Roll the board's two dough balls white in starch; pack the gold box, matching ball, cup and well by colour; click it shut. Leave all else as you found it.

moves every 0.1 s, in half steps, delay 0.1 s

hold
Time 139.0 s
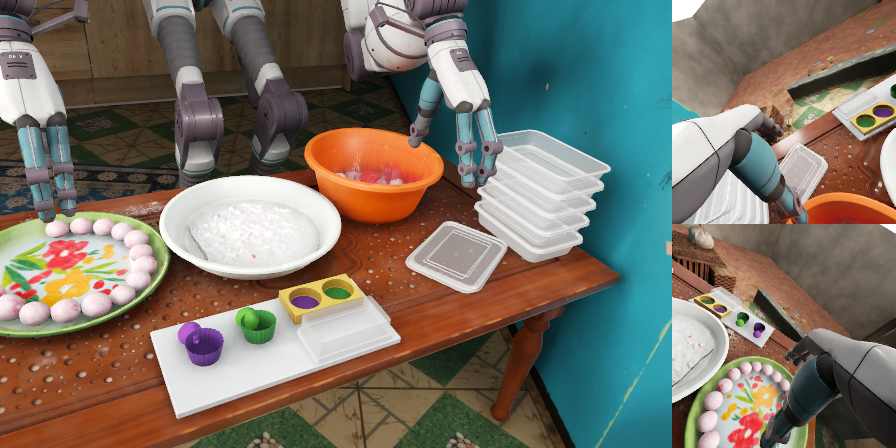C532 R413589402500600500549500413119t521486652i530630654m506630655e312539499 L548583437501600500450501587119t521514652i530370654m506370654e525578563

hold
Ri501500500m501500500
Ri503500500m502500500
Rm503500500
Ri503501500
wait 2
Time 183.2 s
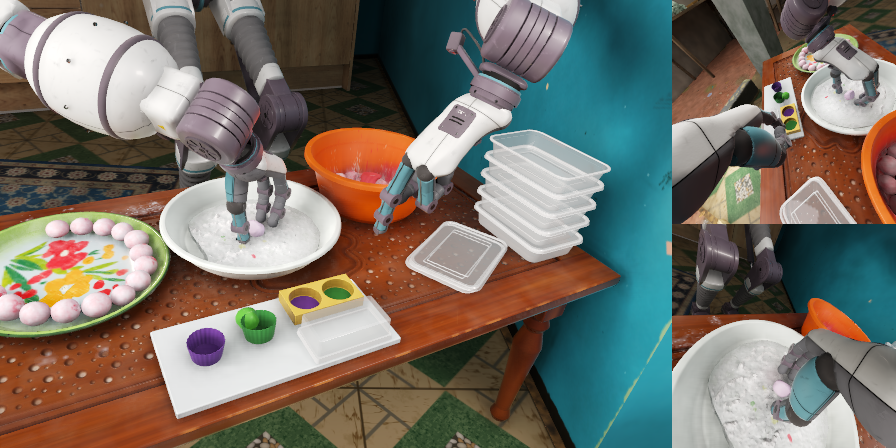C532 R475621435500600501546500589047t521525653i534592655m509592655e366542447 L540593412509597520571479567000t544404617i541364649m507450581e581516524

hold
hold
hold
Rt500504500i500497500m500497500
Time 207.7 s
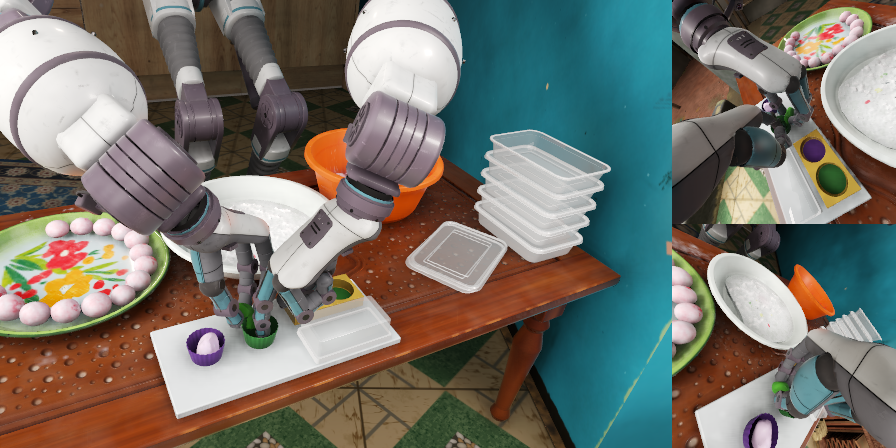C532 R479618380518597487549502587014t522540653i534574654m509575654e386537438 L505615377525596512586473543000t544404617i540364650m507450581e523518482

hold
R499498501497500497500
R499494501494500495500
R499492501494500495500 Li500501500
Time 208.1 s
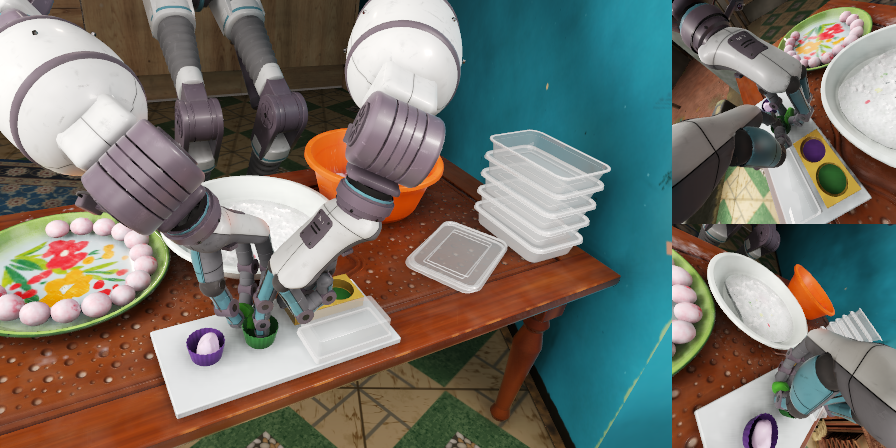C532 R479618380519597487549503587014t522540653i534574654m509575654e385537438 L505615377525596512586473543000t544404617i541363649m507450581e523518482

R499492501494500495500
R500494500493500493500
R500494500493500493500
R500494500493500493500t500501500e477498503
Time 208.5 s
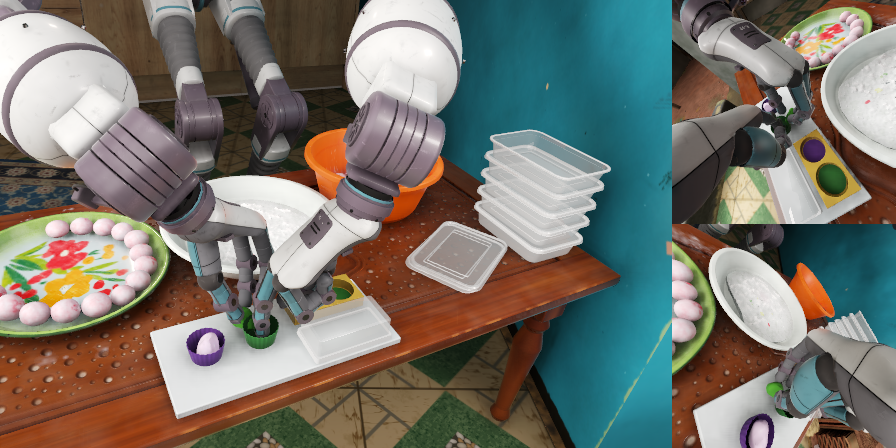C532 R479616380523596482549505587013t522541652i534574654m509575654e380537440 L505615377525596512586473543000t544404617i540364649m507450581e523518482

R500496500494500495500
R500496500496500496500t500498501i500502501m500501501
Rt499499501
hold
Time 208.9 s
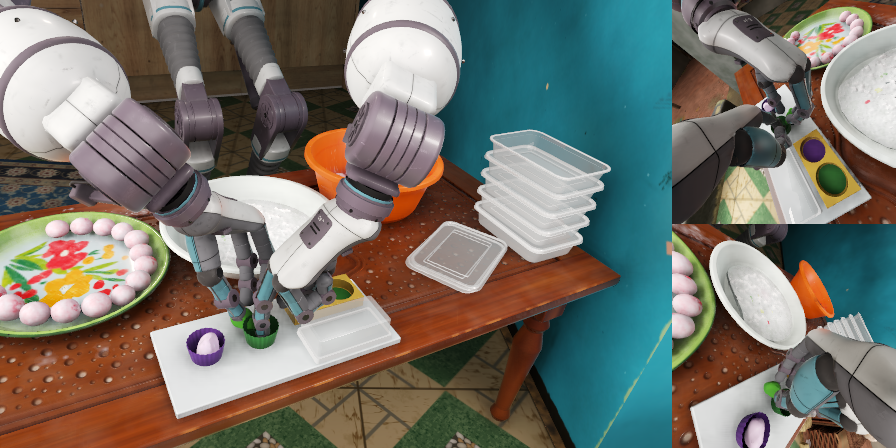C532 R479615380527594478549507587013t522541653i534574654m509575654e377537440 L505615377525596512586473543000t544404617i540364649m507450581e523518482

R500500500i500501500m500501500
R494490500500510500500t500496500i500504500m500504500
R487478499501526501500t500493500i500508500m500508500
R474468495502536504500t500490500i500510500m500510500 Li499500500
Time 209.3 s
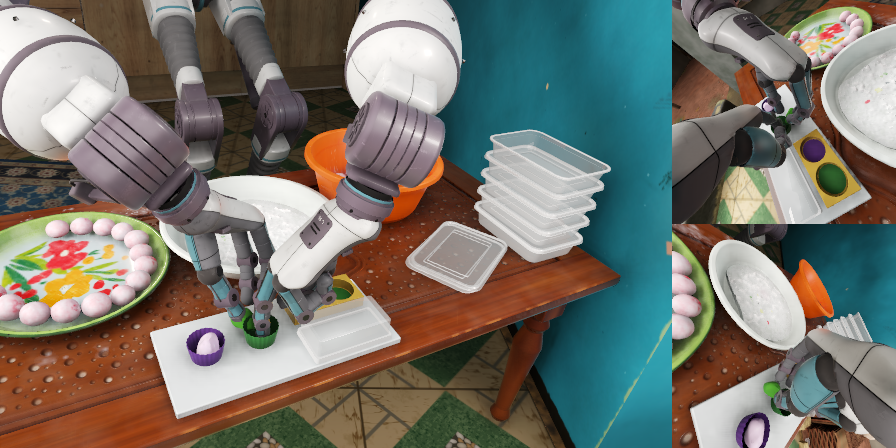C532 R479615380526594477552507585017t521539653i534577655m509577655e375537441 L505615377525596512586473543000t544404617i541364649m507450581e523518482

R466466492503536503500t500489500i500511500m500511500
R461466486501536501500t500491500i500508500m500508500
R458474483501536501500 L500502500
R456480480501536501500 L499502501
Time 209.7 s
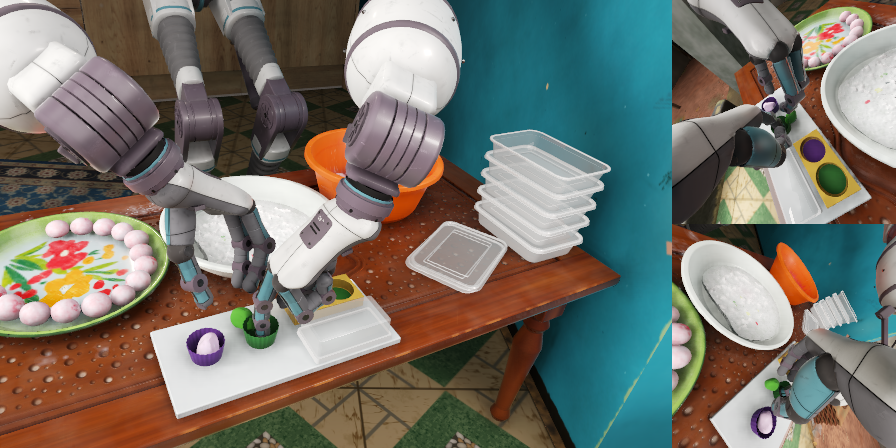C532 R471607377517595472572507569042t521527653i534589655m509589655e364535443 L505615377525596512586473543000t544404617i540364649m507450581e523518482

R456482477501538501500 L499502504
R454484479501538501500 L497502509i501500500
R455482477501536501500e456480508 L496502513
R467486485503536500500e463482507 L496500516e531504513
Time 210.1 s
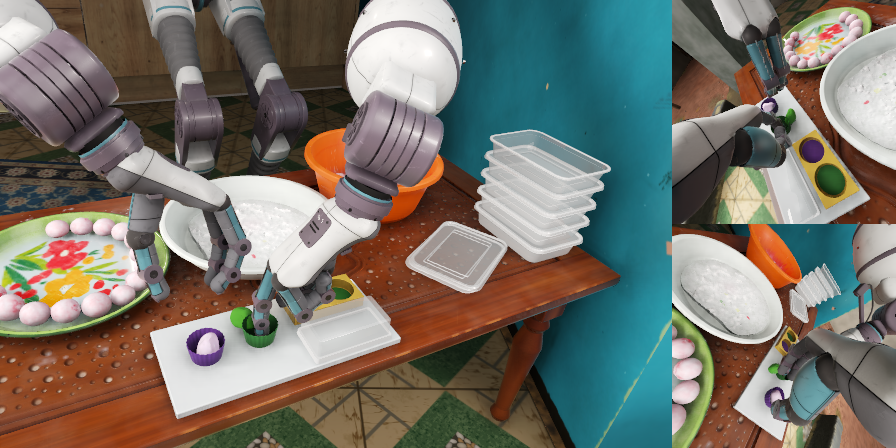C532 R462603373507595470589508546045t521525653i534591655m509591655e353533446 L504615377525596512586473543000t544404617i540364649m507450581e525519483

R483492495503536500500 L495502517e531504513
R500498506503536500500 L495502517
R509500508501536501500 L495502517
R513504510503536503500 L495502517
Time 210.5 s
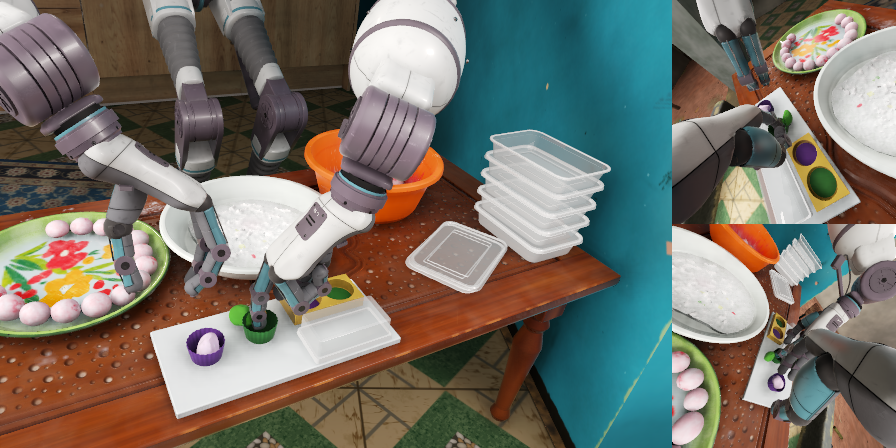C532 R457601371499596471598508520046t521525653i534591655m509591655e347531448 L503615381525596512586473543000t544404617i540363649m507450581e531520486

R511502505503536500500 L493502519
R509500503503538500500 L495502517i500501501
R506502503503538500500 L496502516
R506502503500526500500
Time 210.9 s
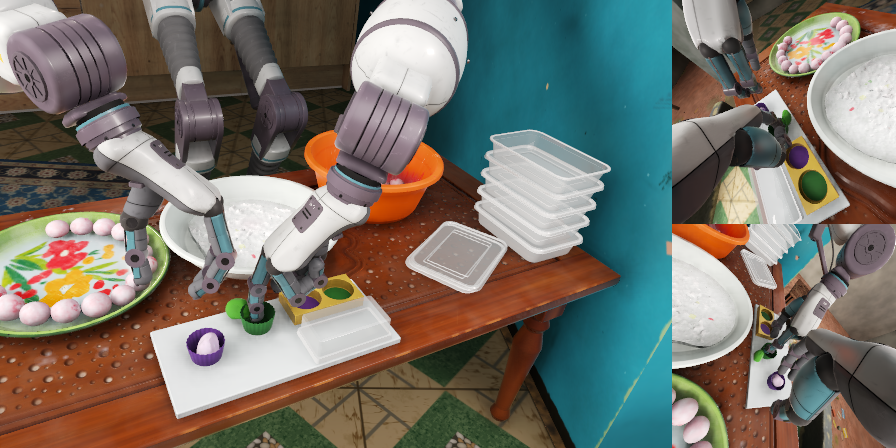C532 R459601373490596475599508493046t521525653i534591655m509591655e347533450 L502615384525596511586473543000t544404617i540363649m507450581e536522490

R504500501500510500500
R500500500
L500502500i499500500
hold
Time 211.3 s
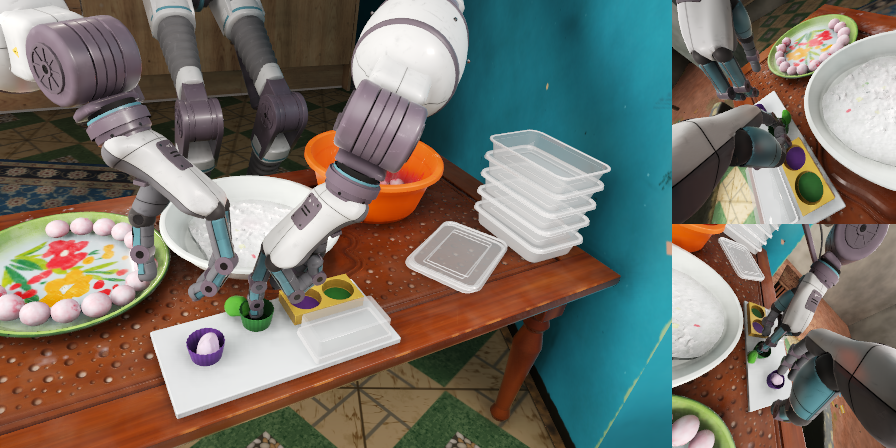C532 R459602373488597478598508482046t521525653i534591655m509591655e348534451 L501615386524596512586473543000t544404617i540364650m507450581e538523490

hold
R499500501500514500500 L506500500i500500499
R499500504503530500500 L510498501
R499500507503536500500 L513498504
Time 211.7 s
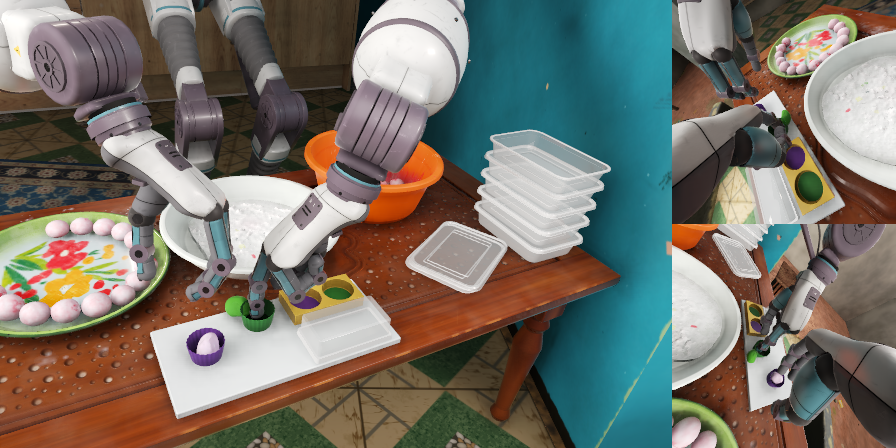C532 R459602373486597479596508475046t521525653i534591655m509591655e347535451 L502615386524596512586473543000t544404617i540364649m507450581e538523491

R497500506503536500500 L511498505
R496500504501536499500 L507498510
R497500509501536499500 L502500513i500500501
R499502510501536499500 L499500516
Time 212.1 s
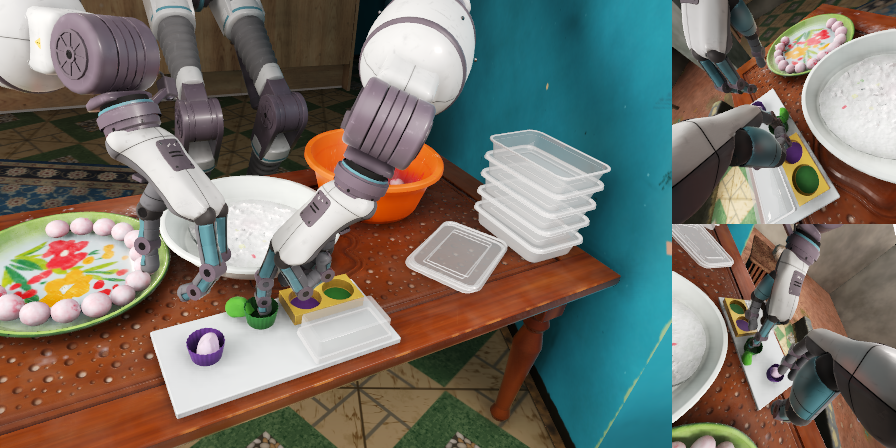C532 R458602375482597486586509450046t521525653i534591655m509591655e348539454 L504615387525596512586473543000t544404617i540364649m507450581e540523492

R500502508503536500500 L500500514
R500502508503536500500 L500500508
R503502508500532500500
R503504506500520500500
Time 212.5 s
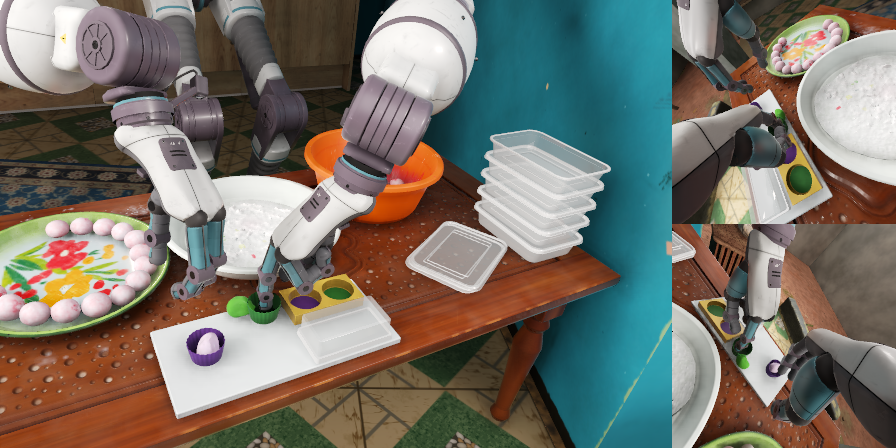C532 R458602377480598493570509429046t521525653i534591655m509591655e352545458 L504615390525596512586473543000t544404617i540364650m507450581e543524494

hold
hold
hold
R503500503500514500500e510506501 L498496496
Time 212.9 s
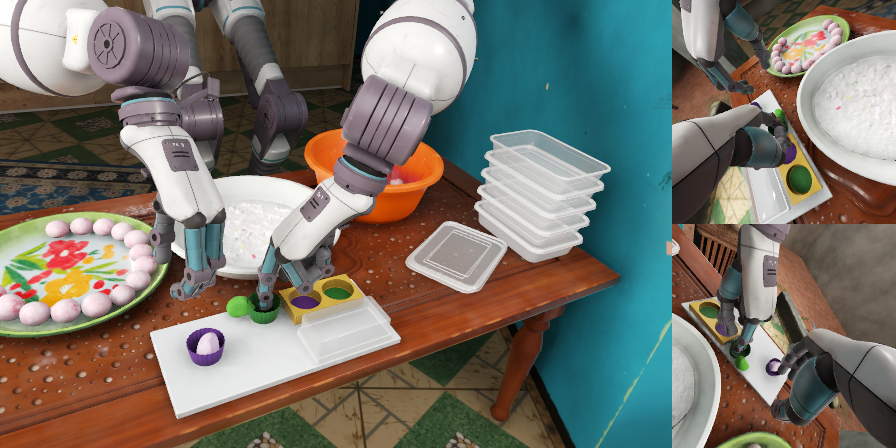C532 R458602378480598494566509425046t521525653i534591655m509591655e353547459 L504615390525596512586473543000t544404617i540364650m507450581e543524494

R507502504501528499500t500499500i500501500m500501500 L497490492
R511504505501534499500 L497484489
R514506505501536499500 L498478490
R514506505501536499500 L500468492
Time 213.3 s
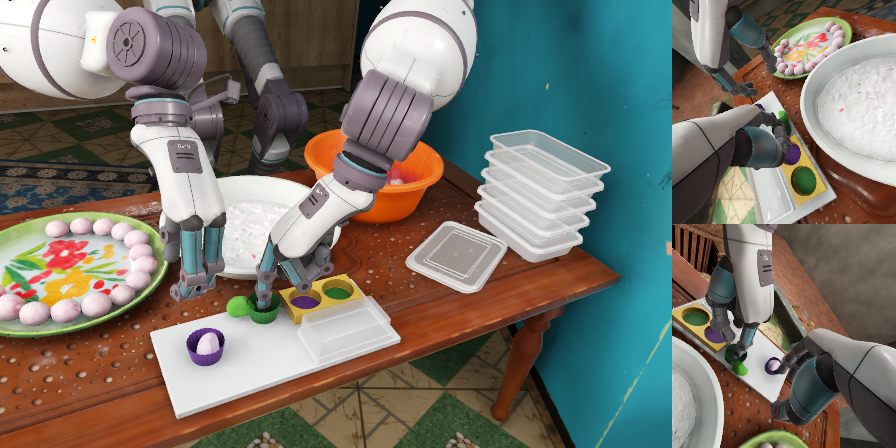C532 R460603379480598499549509414047t521524653i534592655m509592655e357550460 L503612388525596512586473543000t544404617i540364650m507450581e542522493

R514504505501536499500 L503464494e515480495
R513504504501536499500 L501472499e514482497
R514504502500536497500 L501482499501498501500
R513504501500536497500 L501488499502494507500
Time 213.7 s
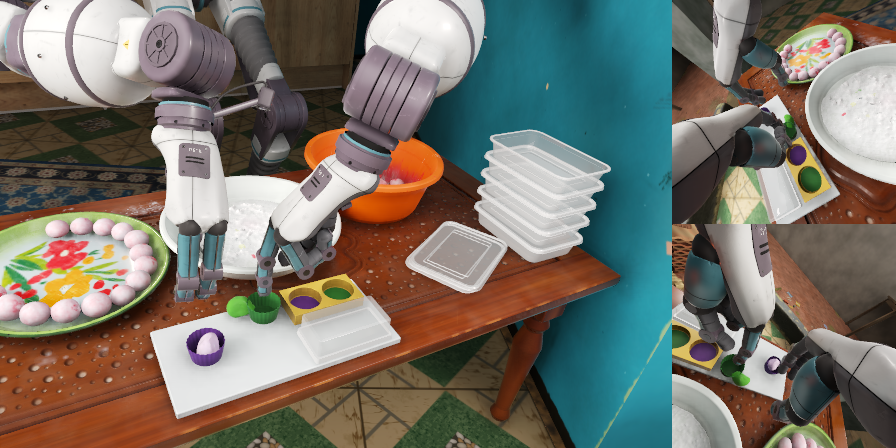C532 R463604380483598506525510404047t521524653i534592655m509592655e366556462 L504606387525596512586473543000t544404617i540364650m507450581e545519492

R513506504501536499500 L501488499503486511500
R513504504500536497500e541516506 L503488500505478515500
R513502504499534499500 L503484497503472520500
R510502504499534499500 L503484497505470521500
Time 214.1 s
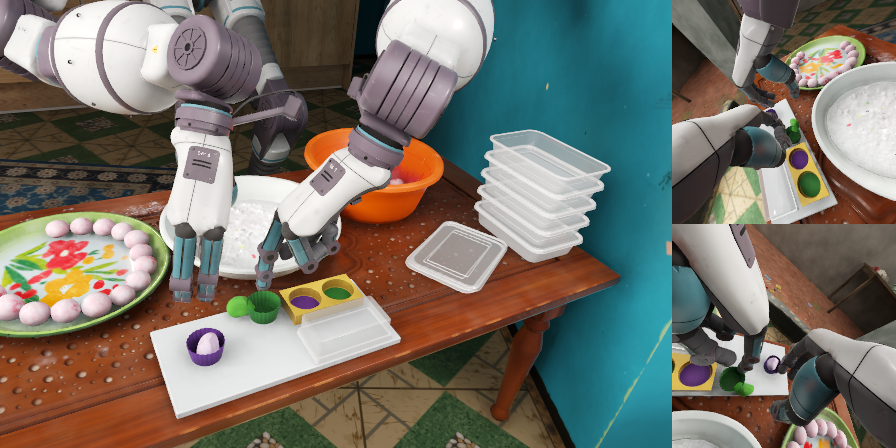C532 R466605381488599510498510401047t521524653i534592655m509592655e375560465 L503603387514598517582479553000t544404617i540364650m507450581e546519493

R511504505500536497500 L501484496505470521500
R510504504500536497500 L500488494505470521500
R510504501500536500500 L498488496505470521500
R510504501500536500500 L497488494503472523500
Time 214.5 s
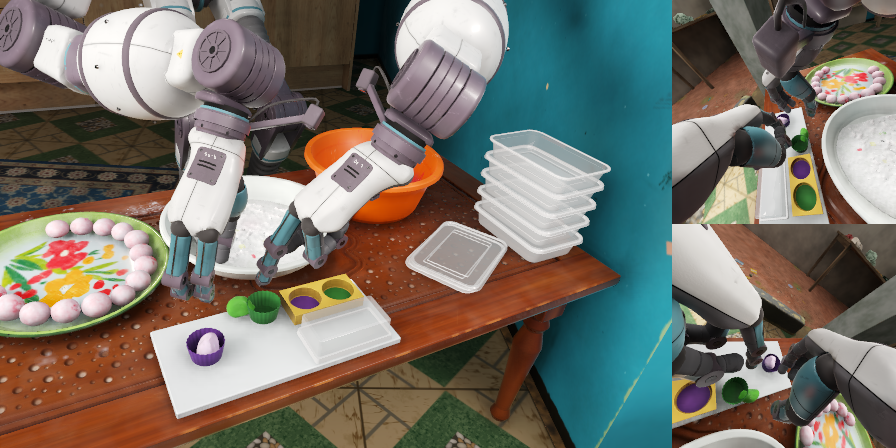C532 R468605382494599513472511405047t521524653i534592655m509592655e384563467 L503600386494598521571489570000t544404617i540364650m507450581e550522497

R510504504499534499500 L498490496503472523500
R509502505499534499500e537506505 L497494497505470521500e516516524
R509502503499536499500 L496492496505470521500
R509502503499536499500 L496494496505470521500
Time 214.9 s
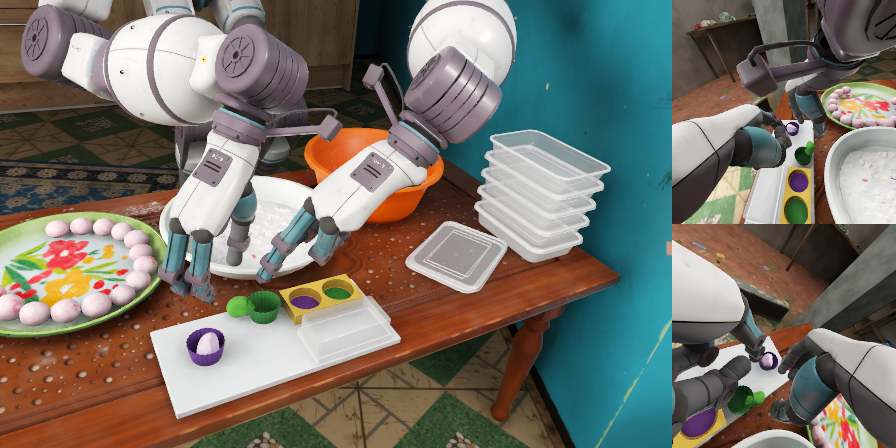C532 R470606382498599514448511415047t521524653i534592655m509592655e394566469 L501598385474594521555497583000t544404617i540364650m507450581e553526502

R510504504499534499500 L496496499505470521500
R507502504497534497500 L497494497503470523500
R507502504497536497500 L497496497503470523500
R506504503499536499500 L497498497505470521500
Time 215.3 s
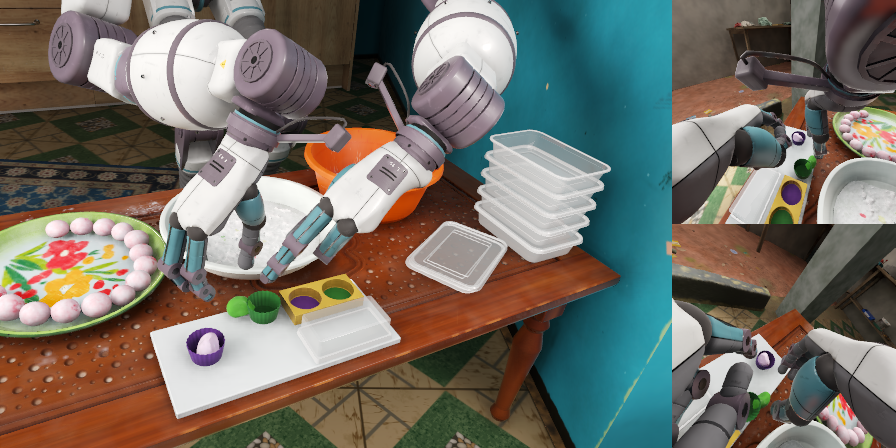C532 R472606383504599512428511432047t521524653i534592655m509592655e403567470 L500596384455588516535501593000t544404617i540364650m507450581e555531508

R509502503499536499500 L496498499505470521500
R506502503497536500500e537498502 L497498500505470521500e514522532
R506500503497534500500 L499498501503470523500
R507500501497534500500e567506528 L500498500503470523500
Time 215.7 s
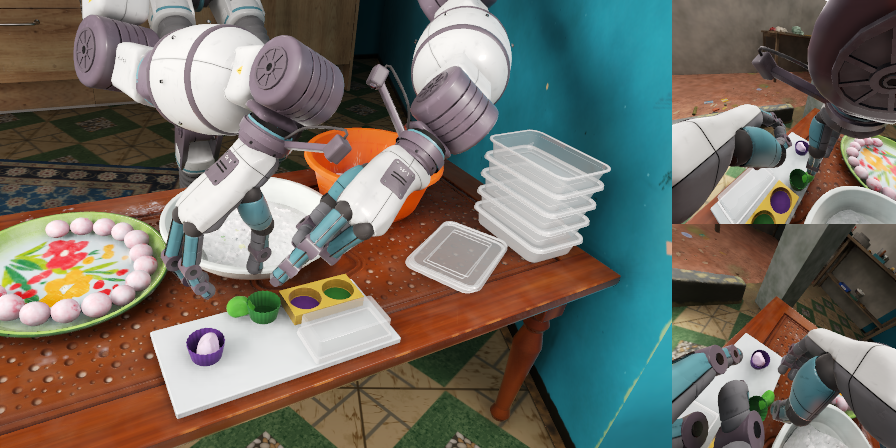C532 R473607384508599508412511454047t521524653i534592655m509592655e412567472 L498595384439579507513502599000t544404617i540364650m507450581e557536515

R506502503499536499500e596510550 L499500501505472521500
R506506505497536500500e598504551 L499500501503484514500
R504504504496536502500e586494540
R504502504496534502500e577488529
